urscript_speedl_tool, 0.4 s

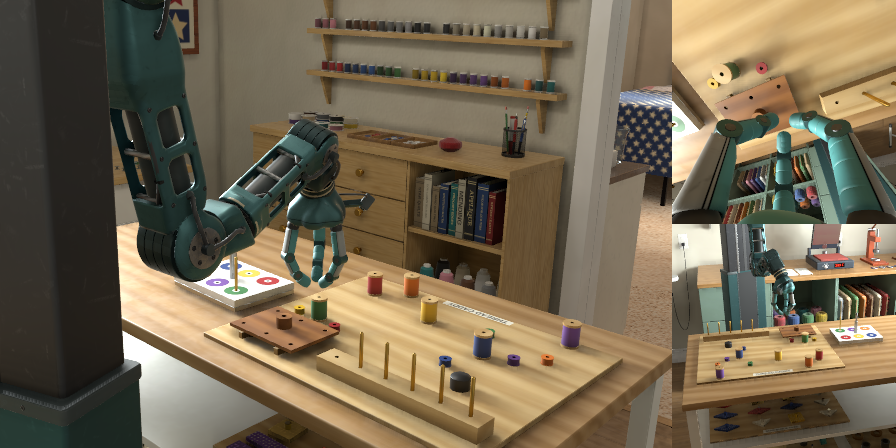R -24 433 1205, 0 100 0, -10 0 -99, 16, tips 0 -16 153, 14 8 152, -14 8 152. Base. Camera 1404, 1 27 96, 100 -2 0

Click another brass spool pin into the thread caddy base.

speedl(in_tool([0.134, 0.177, 0.003, -0.01, -0.01, 0.64]), a=5)
rq_move(226)
set_thumb([0.000, 0.000, 0.000])
set_index([0.000, 0.000, 0.000])
set_middle([0.000, 0.000, 0.000])
set_base([0.000, 0.000, 0.000])
